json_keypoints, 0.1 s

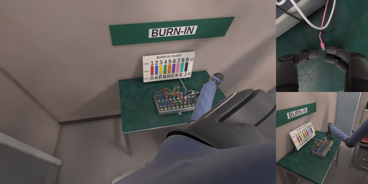R 346 -973 6, 1 0 -100, 51 -86 0, 17, tips 0 -21 159, 15 19 160, -15 19 160. Base. Head -35 50. Camera 116 -54 955, 52 -36 -77, -57 -82 0
{"arm": {"points": [345.3, -972.6, 125.7, 336.4, -956.5, 5.7, 355.5, -988.7, 5.7], "thumb": [0.0, -20.7, 158.7], "index": [15.2, 19.4, 160.0], "middle": [-15.2, 19.1, 160.0]}, "base": [0.0, 0.0, 0.000], "head": [-0.610, 0.874]}

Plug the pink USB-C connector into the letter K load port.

{"arm": {"points": [345.2, -972.7, 125.7, 335.3, -954.9, 5.6, 356.5, -990.4, 5.7], "thumb": [0.0, -22.7, 158.7], "index": [15.2, 21.4, 160.0], "middle": [-15.2, 21.1, 160.0]}, "head": [-0.607, 0.873]}
